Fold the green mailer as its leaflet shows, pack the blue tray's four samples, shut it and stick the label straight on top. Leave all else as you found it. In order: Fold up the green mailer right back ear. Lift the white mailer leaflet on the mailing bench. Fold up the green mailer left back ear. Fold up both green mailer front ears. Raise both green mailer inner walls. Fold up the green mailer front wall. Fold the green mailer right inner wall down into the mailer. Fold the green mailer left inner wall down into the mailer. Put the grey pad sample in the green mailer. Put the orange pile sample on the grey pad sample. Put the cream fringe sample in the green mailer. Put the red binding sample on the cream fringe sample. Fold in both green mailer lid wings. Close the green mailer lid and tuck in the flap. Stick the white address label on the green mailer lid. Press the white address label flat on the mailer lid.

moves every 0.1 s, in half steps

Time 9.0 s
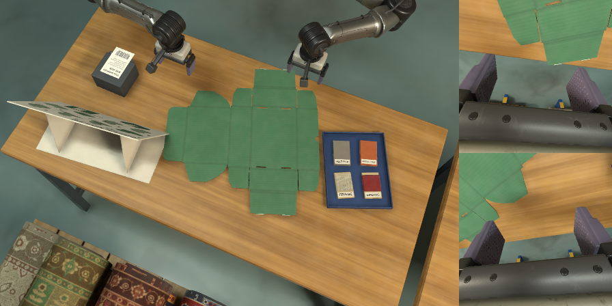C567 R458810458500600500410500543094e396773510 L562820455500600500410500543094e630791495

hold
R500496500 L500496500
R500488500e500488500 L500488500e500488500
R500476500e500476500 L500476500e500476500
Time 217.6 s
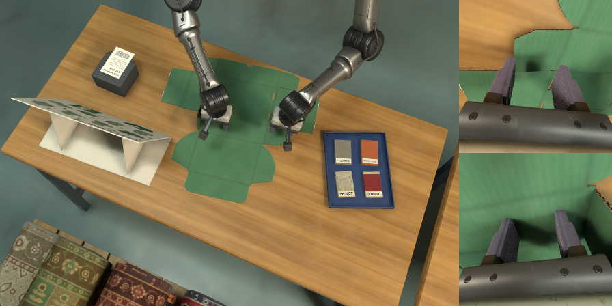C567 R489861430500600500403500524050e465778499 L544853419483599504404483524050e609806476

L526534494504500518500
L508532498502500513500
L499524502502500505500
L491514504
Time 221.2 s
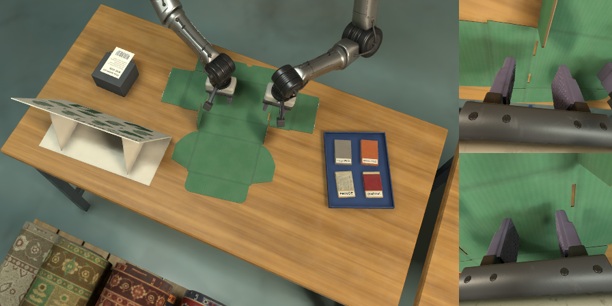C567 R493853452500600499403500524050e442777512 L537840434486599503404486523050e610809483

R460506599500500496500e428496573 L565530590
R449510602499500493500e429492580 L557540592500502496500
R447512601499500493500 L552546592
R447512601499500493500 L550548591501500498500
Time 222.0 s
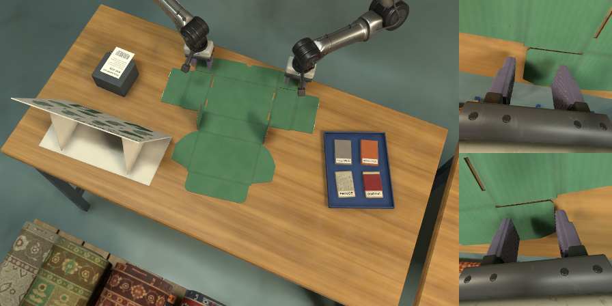C567 R474858492507600498403508524050e419775544 L559858471492600502403492524050e634810510

R499526497 L500528500
R500516496 L499516497
R502508501
L499506502500500500500
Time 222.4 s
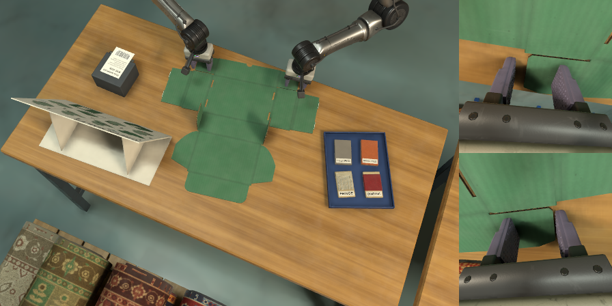C567 R474861492507600498403507524050e421776544 L559862471493600502403492524050e633810511

hold
hold
R506502501 L489504503
R510502499 L479504505
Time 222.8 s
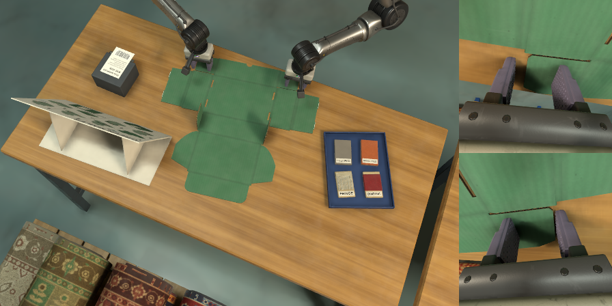C567 R475862492507600498403507524051e421776544 L559862471494600502403493524051e633810511

R513502498 L477502505
R511502497 L479502505
R508500498e499498493
R508498498 L495500502
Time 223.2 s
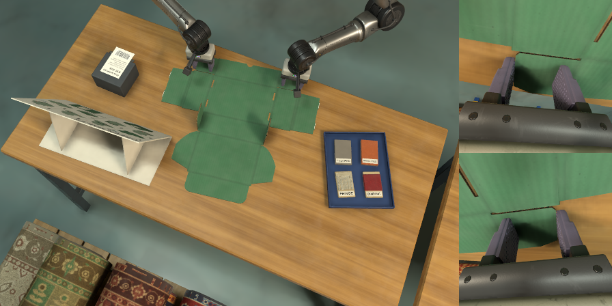C567 R476862491506600499403506525052e421777542 L556862471494600502403494524051e630811510

R508496498 L493496501
R508492498 L493492501
R508484498 L492484502
R510476499 L492476502
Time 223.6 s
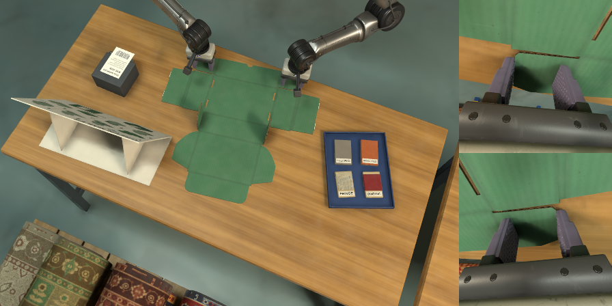C567 R476860491506600499403506524052e421776542 L556860471494600502403493524052e630811510

R513470498497500496500 L489472503
R515468497498500495500 L486468504502500505500
R521466495498500492500 L481466506502500508500
R519470494497500489500 L482470504503500511500
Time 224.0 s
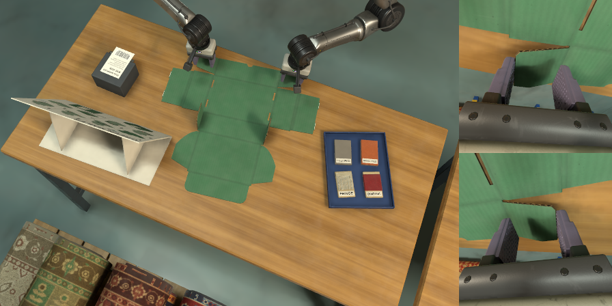C567 R477854491508600498403508525053e419774543 L554854472492600502403492524052e630811510

R497488501495500484500 L504488497503500515500
R473510508495498479500 L529510493505500521500
R466528509495500479500 L536528492505500521500
R477536505494500481500 L525536496506500519500
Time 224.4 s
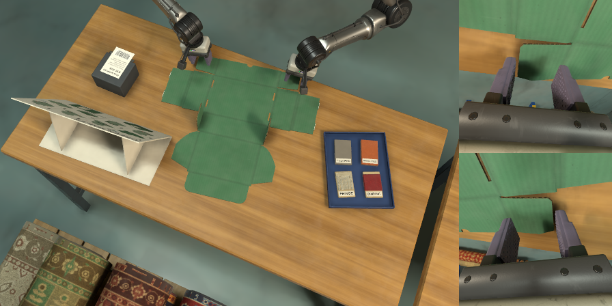C567 R474855492520598495405521524050e416772548 L558855471480598505405479524050e637809512

R490532501 L509532496
R498524499 L498524499
R508512498e506504489 L490512501499500502500
R514504496 L485504503
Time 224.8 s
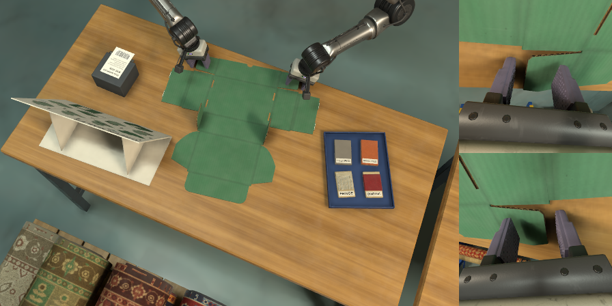C567 R473860492525597494406525523050e417774549 L559860471475597506406474523050e638808513

R516500495 L482500504
R515498497 L482498504
R510486499 L488488505
R510476499 L492476502
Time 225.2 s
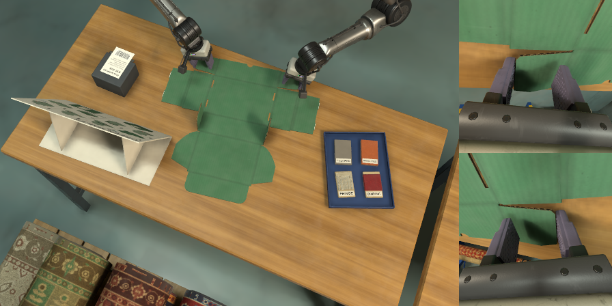C567 R476859491524597494406525523051e418774548 L556859472475597506406474523050e636809513

R514464496501500498500 L487464502
R522456494 L479456505
R535448490498500495500 L466450509501500503500
R548448487498500492500 L452448513502500508500
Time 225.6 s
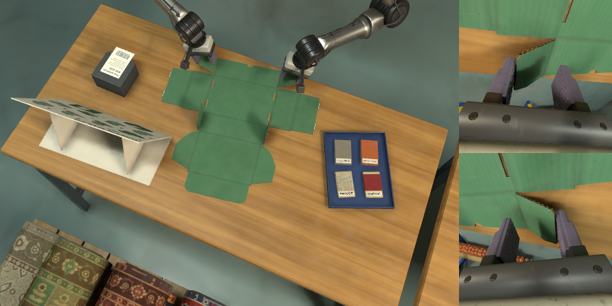C567 R480850490526596494406526523050e416772547 L552850473475597506406474523050e633810512

R561456485496500486500 L439454515504500514500
R568468485496500482500e512508479 L431466517506500519500
R571486482495500479500e520516477 L429484518505500521500
R571502482496500482500 L429504518504500518500
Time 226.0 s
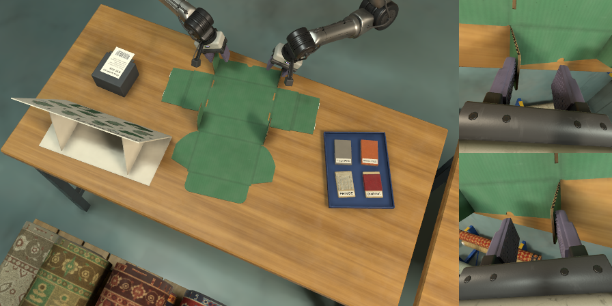C567 R493843487536593491410537523050e419774543 L538843476464593509410462522050e625813513

R566524484497500489500 L436526517503500511500
R558542486 L444542515
R542554491 L458552509
R528554495 L473552508
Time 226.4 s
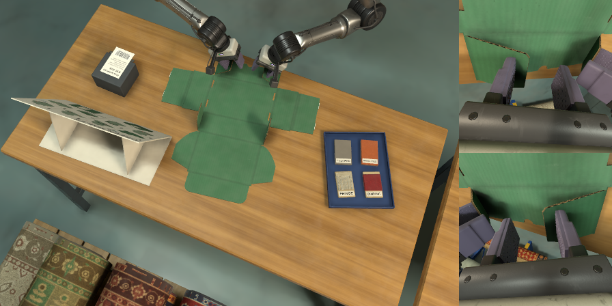C567 R505851484541591490412542522050e427782538 L527851479459591511412458522050e616815515

R513536498 L489536503
hold
L500502500
hold
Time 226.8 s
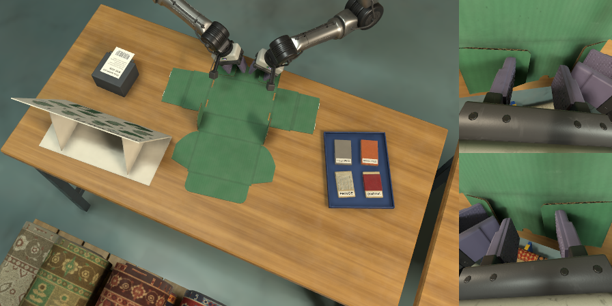C567 R507855484541591490412542522050e430784538 L525855479459591510412458522050e615815515

hold
hold
R495488502501500503500 L505488498499500497500
R487472502501500507500 L513472498498500492500
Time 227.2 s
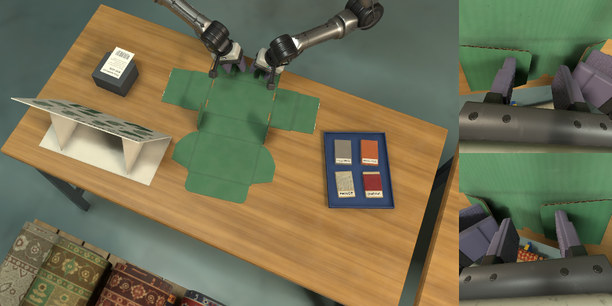C567 R506854484540591490412541522050e429784538 L526854479460591510411459522050e615815515

R474454506504500514500 L524454493496500486500
R461442508506500519500e471460491 L535442490494500481500
R447440510505500523500e465452492 L550440484494500478500
R433448509505500523515 L564448476495500477515
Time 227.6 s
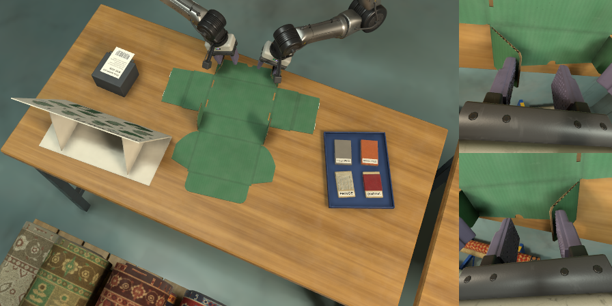C567 R497842486526596493407527523050e424776537 L534842477473596506407472523050e617815512

R417470498507500524500 L572470455495500477500
R406492480506500522500 L575492438495500477500
R402508467506500519500 L574506424495500479500
R398516465505500516500 L573516421496500482500
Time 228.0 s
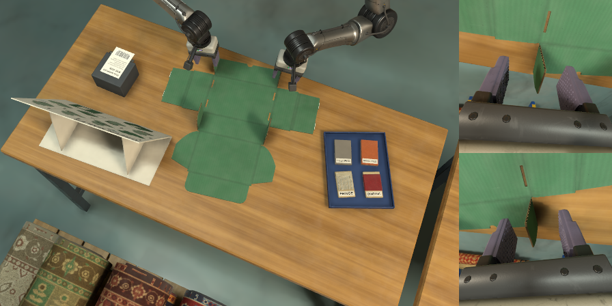C567 R478841481512599497404512524061e418769538 L549841464488599503404487524065e624812504

R405528466503500511500 L569528424498500487500
R408540468502500505500 L565538426
R411548467501500503500e497494496 L563548430499500497500
R414550469 L560552432
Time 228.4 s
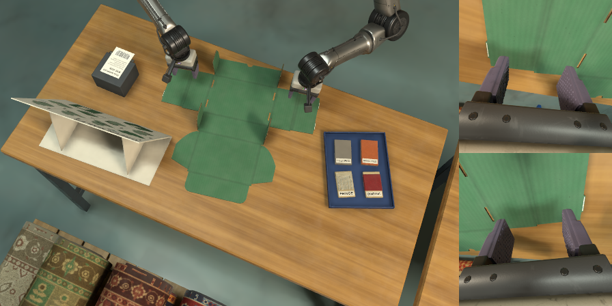C567 R461848475508600498403509524065e417767538 L561848450492600502403492524065e631808497

R427550471 L551552439
R442552477 L543550451
R468546487 L524544472
R489536494 L508536490
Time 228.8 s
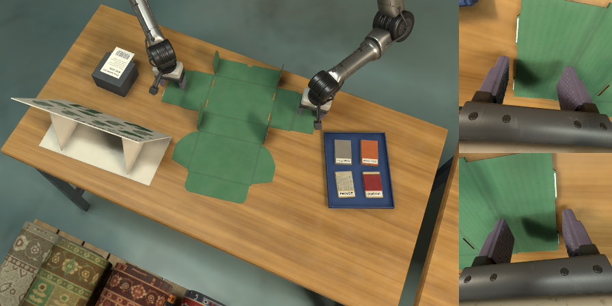C567 R449859470508600498403508524065e419769536 L570859440492600502403492524065e634806494

R500524500 L497524501
R502514501499500502500 L498514504
hold
L500504500
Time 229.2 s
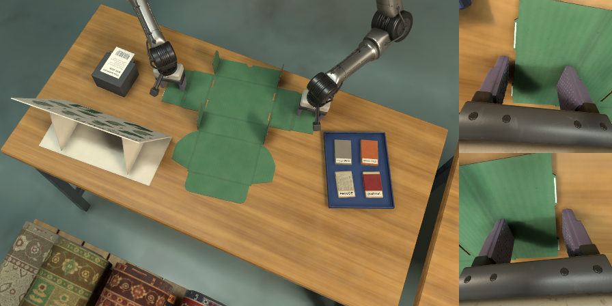C567 R449861470507600498403507524065e420771535 L570861440493600502403493524065e633807495

hold
hold
R509502500 L493502505
R515502501 L485502510
R518502501499498497500 L483502514
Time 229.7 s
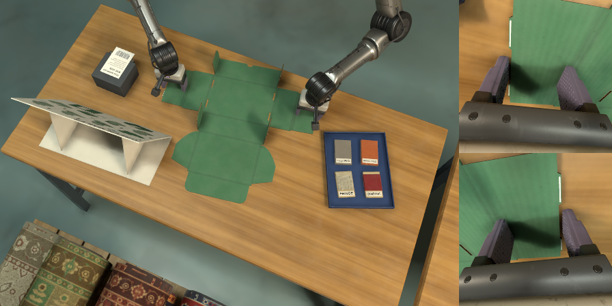C567 R450861470507600498403507524066e421771535 L568861441493600502403493524065e632807495

R513500500 L488500509
L493500505
R509498500 L493498505
R509496500 L493496505
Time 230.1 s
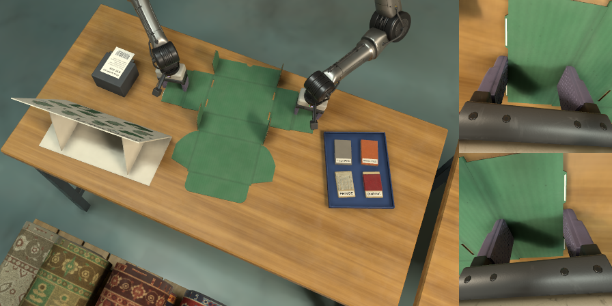C567 R451861470507600498403507524067e421771535 L568861442493600502403493524067e632808495

R509492500 L494492503
R510482499 L492482502
R511474497 L490474501
R514468496 L485468503
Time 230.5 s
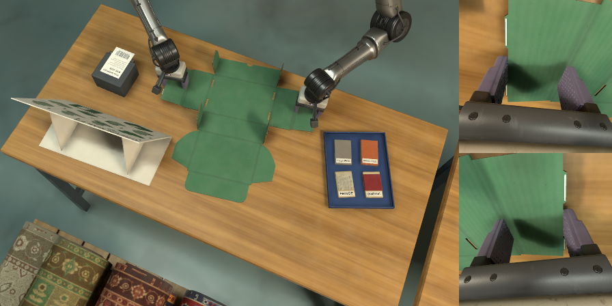C567 R451858471507600498403507524067e420770536 L568858442494600502403493524067e632807495

R519464494498500495500 L481464506502500505500
R526462494498500492500 L476462507502500508500
R526466494497500489500 L477466505503500511500
R500486500499498490500e489488508 L503486499503500511500
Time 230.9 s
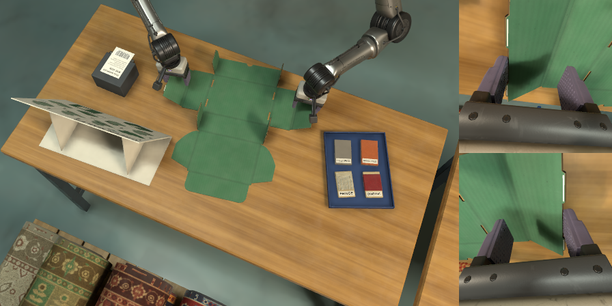C567 R454850470510599497404511524067e417767537 L565850442490599503403490524067e632807494

R471512507499498490500e491494513 L531512494501500510500
R463534509498500495500 L541534493
R475544509 L528544495
R491538504 L510540499
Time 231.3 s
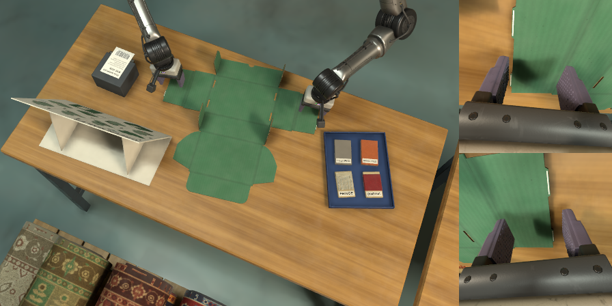C567 R448857471514599497404514523065e417768538 L571858441487599503404486524065e636806496

R500526500 L498526499
R508514498 L490512501
R514506496 L485504503
R516500495 L482500504
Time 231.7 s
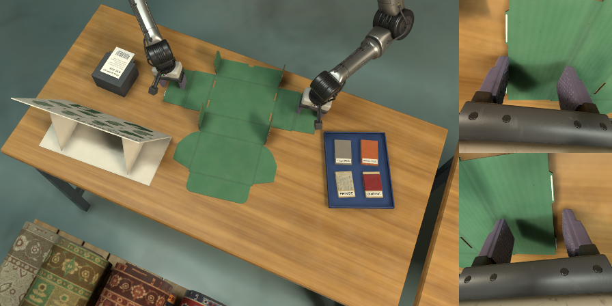C567 R450860471514599496404514524065e419771537 L569860442486599503404486524065e635807496

R518496496 L482496504
R515484497499500497500 L486486504501500503500
R514470496499500493500 L489472503503500506500
R514458496497500489500 L486458504503500511500
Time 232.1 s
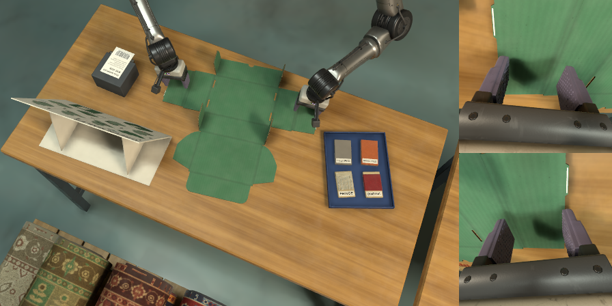C567 R453856470517599496404517523065e419770537 L566856442484599504404483524065e633807496

R519450494498500487500 L479450505502500513500
R527444492496500486500 L471444507502500513500
R534440491498500487500e487476500 L464440508502500513500
R544440490498500492500 L455440512502500508500
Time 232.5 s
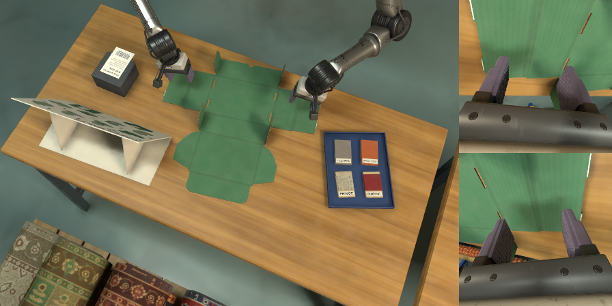C567 R459844469525597494406526523065e416766539 L560844444475597506406474523065e633807495

R553440486499500497500 L447442514
R563448484502500505500 L438446514500500496500
R568454480503500511500 L432454515497500489500
R572464480504500514500 L428464515497500485500
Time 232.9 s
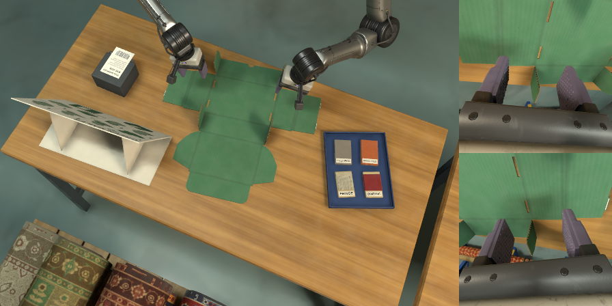C567 R472834465521598495405521523065e417763533 L547834447479598505405479523065e623809491

R574472481505500516500 L426472519497500485500
R570482484505500516500 L430482519497500485500
R561488485502500513500e534498446 L439488515496500486500
R536494492501500507500 L464494508
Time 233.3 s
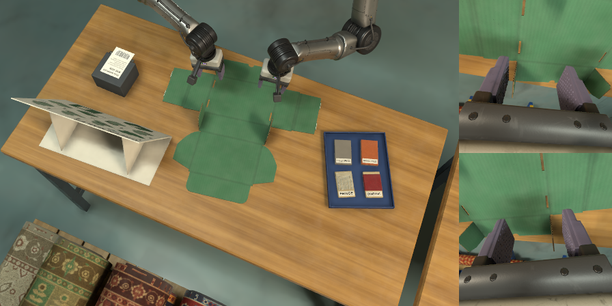C567 R486830462511599497404511524065e424764521 L533830450489599502403489524065e608811486

L486498504
hold
hold
hold
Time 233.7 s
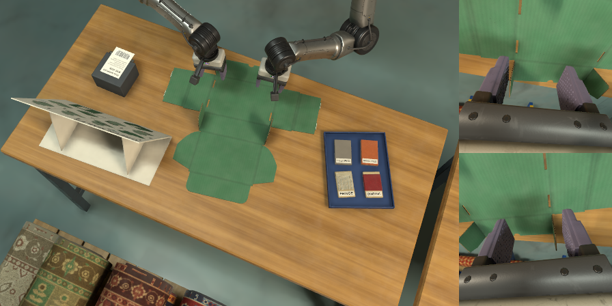C567 R486830462510599497403510524065e425763519 L533830451489599502403489524065e606811486

hold
hold
R498502499
R498500499
hold
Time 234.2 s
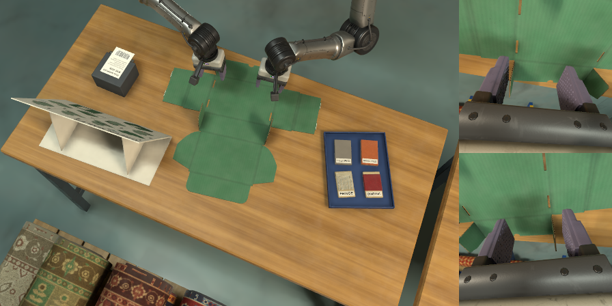C567 R486830462510599497403511524065e425763519 L533830451489599502403489524065e606811486

hold
hold
R486506504 L514506496
R470514509 L533512490501500498500
R447526514502500501500 L559524484
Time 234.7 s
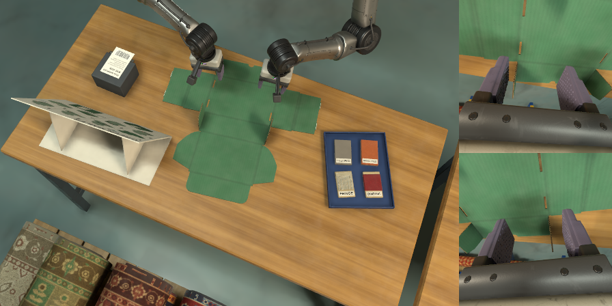C567 R483831463510599497403510524065e424763521 L536831450490599502403490523065e609811486

R429534518 L577532480
R413538521 L592538477499500497500
R410538524501500503500 L595538477
R408538523 L594538474
